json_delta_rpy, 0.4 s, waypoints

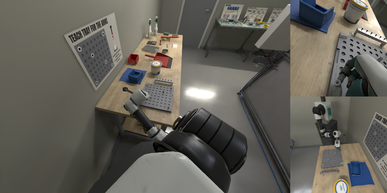R 414 -338 941, 20 8 -98, 37 -93 0, 2, tips 18 34 106, 19 57 108, 7 44 64, -10 43 57, -22 42 51. Base. Head -43 50. Camera 47 -56 1542, 47 -43 -77, -68 -74 0

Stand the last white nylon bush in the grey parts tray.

{"arm": {"position": {"x": -8.4, "y": -4.9, "z": -6.0}, "rotation": {"roll": 2.7, "pitch": -6.7, "yaw": 1.2}, "grip": 0.01, "thumb": {"thumb_x": 0.2, "thumb_y": 2.2, "thumb_z": -0.5}, "index": {"index_x": -0.2, "index_y": -2.7, "index_z": -1.3}, "middle": {"middle_x": 0.0, "middle_y": 0.0, "middle_z": 3.0}, "ring": {"ring_x": 0.0, "ring_y": -1.0, "ring_z": 3.2}, "little": {"little_x": 0.9, "little_y": -1.2, "little_z": 3.3}}, "base": {"forward": 0.2, "left": -0.4, "turn_left": 0.1}}
